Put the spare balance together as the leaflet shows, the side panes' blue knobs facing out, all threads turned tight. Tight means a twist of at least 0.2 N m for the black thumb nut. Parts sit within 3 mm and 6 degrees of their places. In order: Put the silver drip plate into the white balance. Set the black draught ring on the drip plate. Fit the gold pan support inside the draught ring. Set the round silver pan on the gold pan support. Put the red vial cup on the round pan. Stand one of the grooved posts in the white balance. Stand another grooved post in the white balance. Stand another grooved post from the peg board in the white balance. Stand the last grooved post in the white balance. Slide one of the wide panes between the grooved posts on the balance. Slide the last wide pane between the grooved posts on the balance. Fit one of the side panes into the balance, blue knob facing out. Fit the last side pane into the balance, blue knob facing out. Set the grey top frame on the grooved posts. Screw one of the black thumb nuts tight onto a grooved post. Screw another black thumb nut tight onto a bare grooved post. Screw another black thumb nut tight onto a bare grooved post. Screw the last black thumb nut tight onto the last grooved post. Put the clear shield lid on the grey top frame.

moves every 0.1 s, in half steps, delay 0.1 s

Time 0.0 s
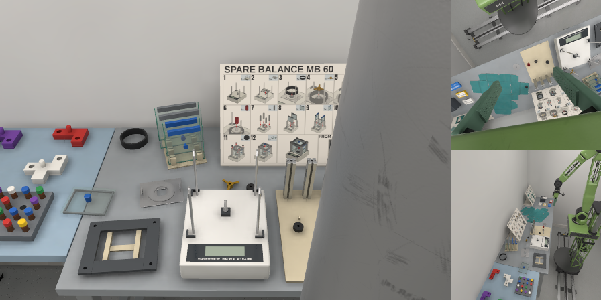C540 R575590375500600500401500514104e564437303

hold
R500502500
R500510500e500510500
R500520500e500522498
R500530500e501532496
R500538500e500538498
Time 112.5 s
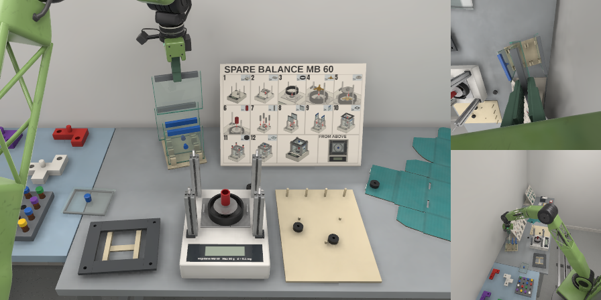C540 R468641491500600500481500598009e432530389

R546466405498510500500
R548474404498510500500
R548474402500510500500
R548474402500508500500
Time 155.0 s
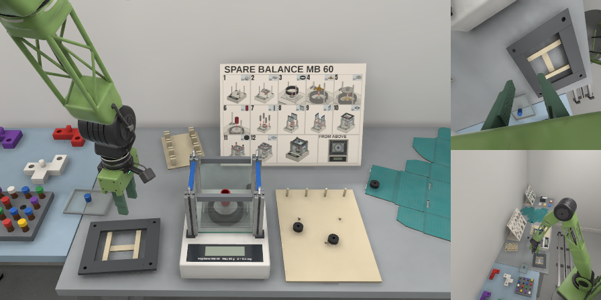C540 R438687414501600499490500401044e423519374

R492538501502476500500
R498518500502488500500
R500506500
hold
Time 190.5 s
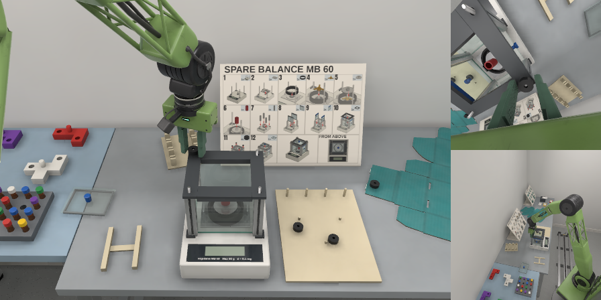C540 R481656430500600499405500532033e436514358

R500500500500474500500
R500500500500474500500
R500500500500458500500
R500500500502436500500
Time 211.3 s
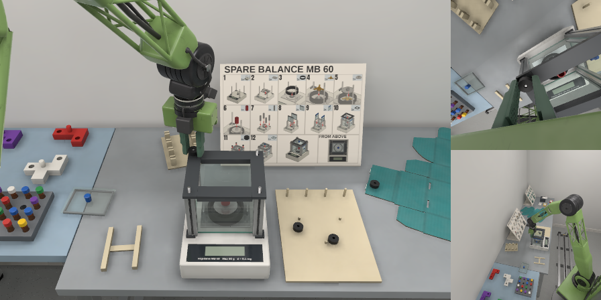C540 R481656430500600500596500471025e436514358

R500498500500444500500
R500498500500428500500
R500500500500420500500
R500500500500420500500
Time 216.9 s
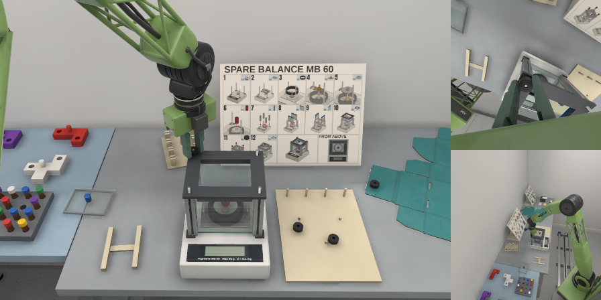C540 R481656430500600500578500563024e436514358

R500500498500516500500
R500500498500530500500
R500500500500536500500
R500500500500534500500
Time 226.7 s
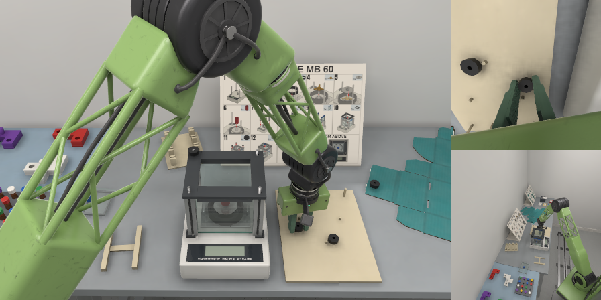C540 R545704410500600500402500481024e491546369

R500450500500478500500
R500436500500458500500
R498422498500446500500
R496418497500438500500
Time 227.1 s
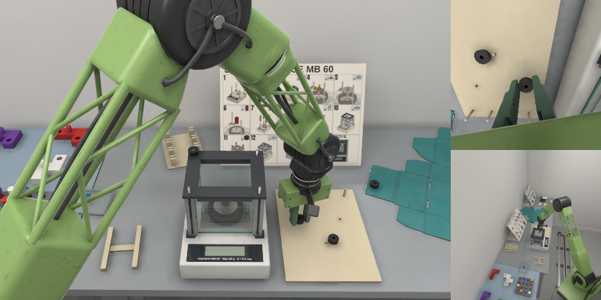C540 R545694411500600500406500466024e487541366

R492418497500436500500
R485420494500436500500
R477424489500434500500
R472426486500434500500
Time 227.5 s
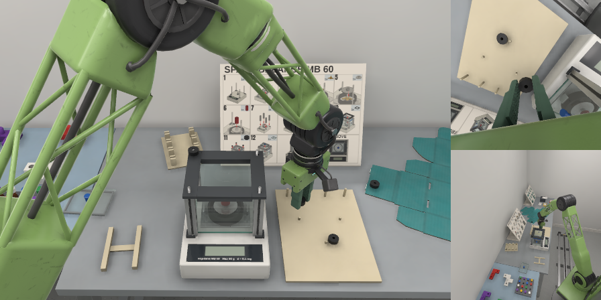C540 R543677410500600500431500428024e478532359

R464430485500436500500
R456434482500436502500
R451438477500434502500
R445440474500434500500
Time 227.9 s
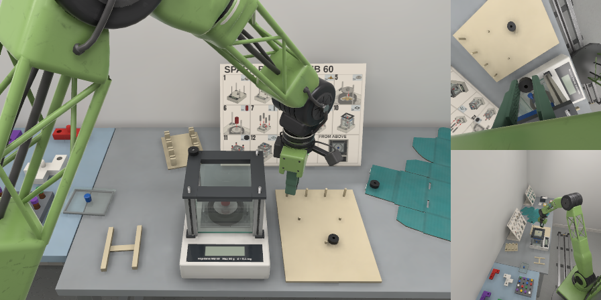C540 R534660405500600500479500402024e464520349

R441440475500436500500
R441444475500436500500
R451456477500440500500
R460470480500448500500
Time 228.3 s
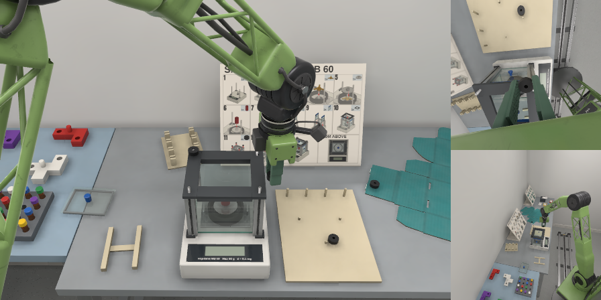C540 R522648400501600500526500404024e451512340

R477494491500464502500
R490512497498480502500
R500514500
R500506500500498500500
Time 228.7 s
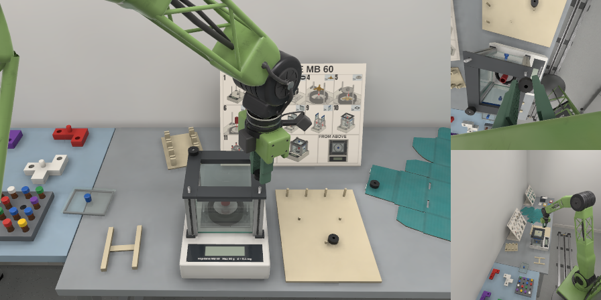C540 R518647398500600500548500412024e449511340

hold
hold
hold
hold
R502504500
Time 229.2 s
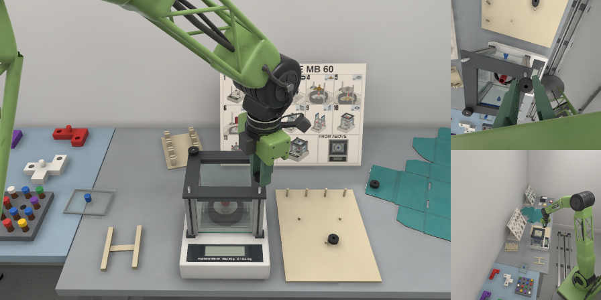C540 R518647398500600500548500412024e449511340

R502508500
R500510500
R500510500
R500512502
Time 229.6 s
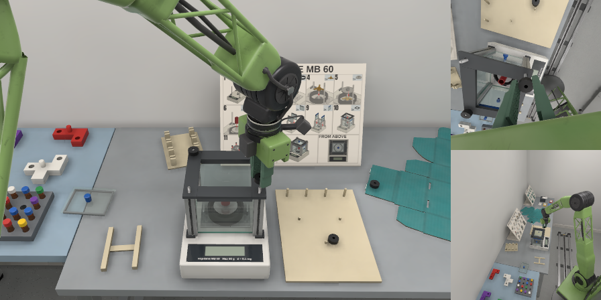C540 R518649398500600500548500412024e450512340

R500512502
R500510500
R500510500
R500512500
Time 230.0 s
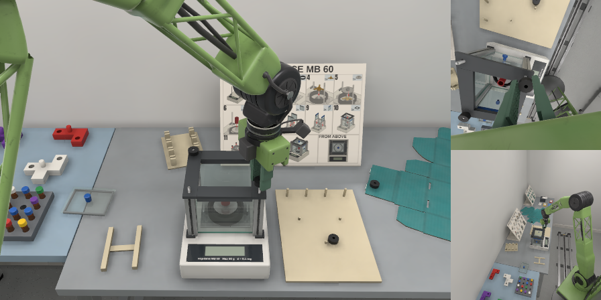C540 R518652398500600500548500412024e452513341

R500510500
R500510500
R500510500
R500510500
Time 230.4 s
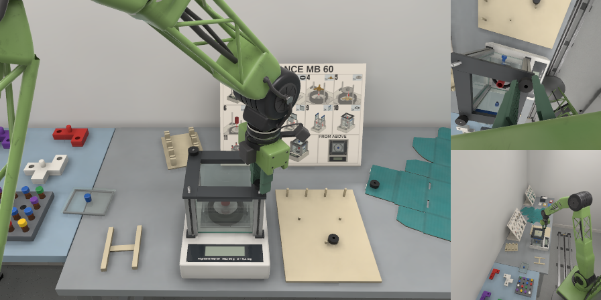C540 R518654398500600500548500412024e452513342

R500510500
R500508500
R500506500
hold
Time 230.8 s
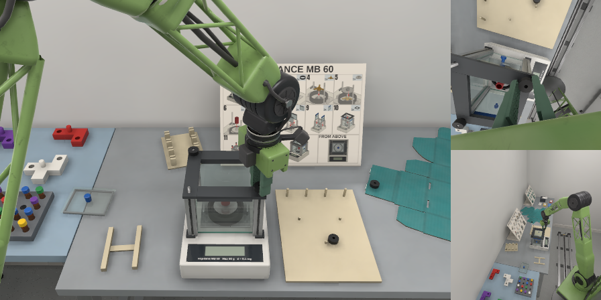C540 R518655398500600500548500412024e453514343

hold
R500500500
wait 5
R500500500500534500500
R500500500500568500500
R500500498502582500500
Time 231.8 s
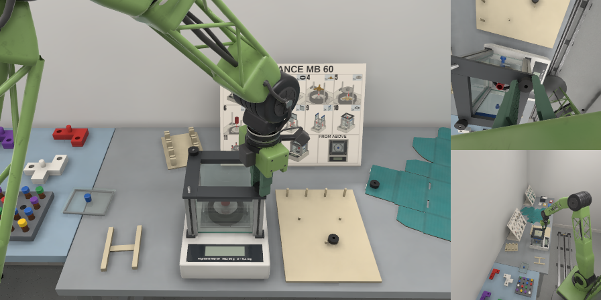C540 R518655398500600500533500405024e453514343

R500500498502582500500
R500500498500582500500
R500500500500584500500
R500500500500584500500
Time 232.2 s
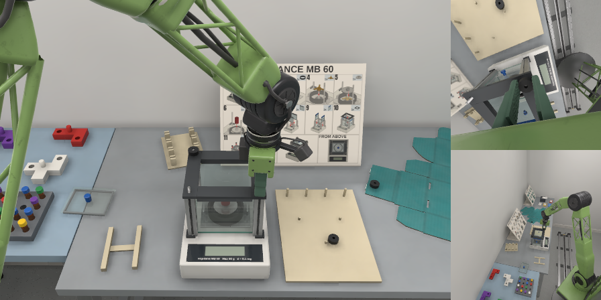C540 R518655398500600500473500404024e453514343

R500500500500582500500
R500500500500582500500
R500500500500584500500
R500500500502584500500
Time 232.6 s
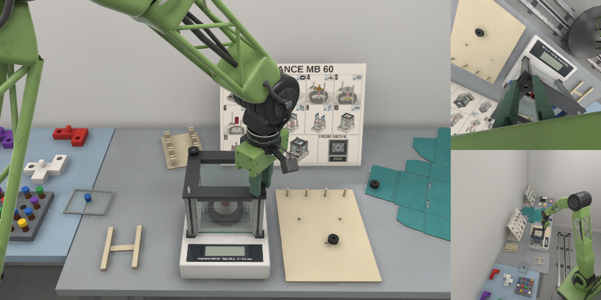C540 R518655398500600500427500431024e453514343

R500500500502582500500
R500500500500582500500
R500500500500584500500
R500500500500584500500
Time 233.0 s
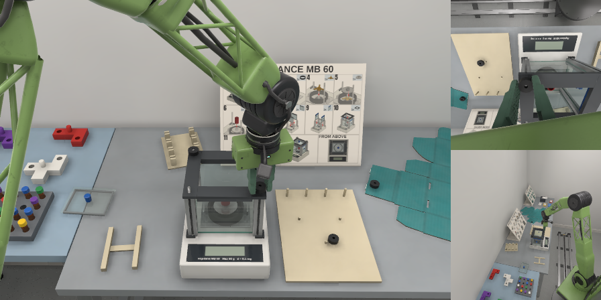C540 R518655398500600500401500486024e453514343

R500500500500584500500
R500500500500582500500
R500500500500582500500
R500500500500584500500
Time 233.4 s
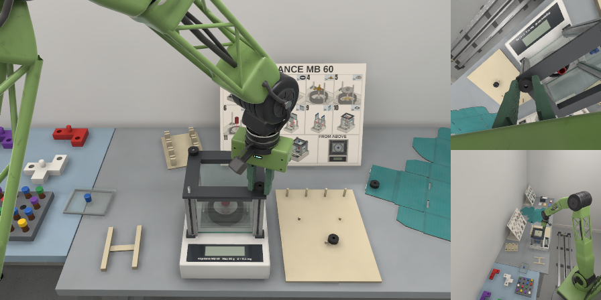C540 R518655398500600500415500552024e453514343

R500500500502584500500
R500500500502584500500
R500502500500582500500
R500502500500582500500
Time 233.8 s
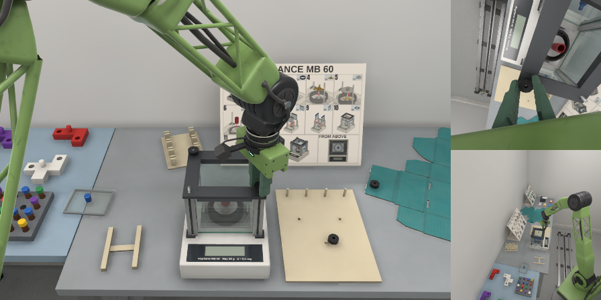C540 R517655398500600500461500592024e453514343

R500502500502584500500
R500502500502584500500
R500502500500582500500
R500502500500582500500
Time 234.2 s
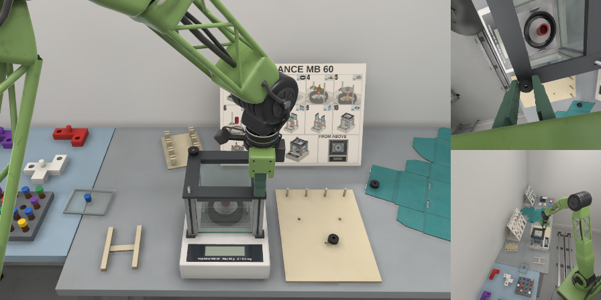C540 R517656398500600500514500599024e453514343

R500502500502584500500
R500502500502584500500
R500502500500584500500
R500502500500582500500
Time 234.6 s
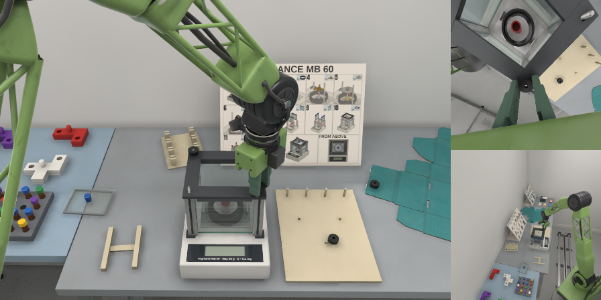C540 R518656398500600500574500568024e453514343

R500502500502582500500
R500502500500584500500
R500502498500584500500
R500502500500582500500
